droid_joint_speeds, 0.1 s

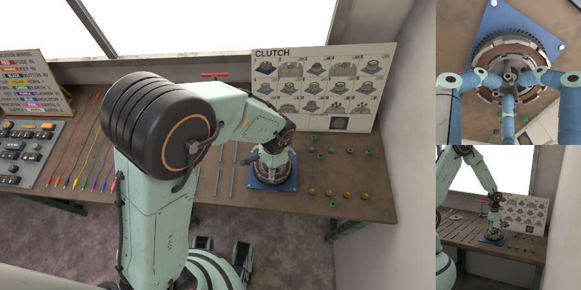R joints 32 19 121 13 30 -41, 340 -215 70, 5 0 -100, 100 -2 5, 27, tips 0 -18 131, 21 11 131, -20 10 131. Torso joints 236. Base. Camera 21 -212 810, 45 23 -87, 15 -97 -18

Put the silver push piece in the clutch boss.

[0.02, -0.18, -0.03, -0.06, 0.19, 0.05, 0.85, 0.000, 0.000, 0.000, 0.000, 0.000, 0.000, 0.000, 0.000, 0.000, 0.000, 0.000, 0.000, 0.00]
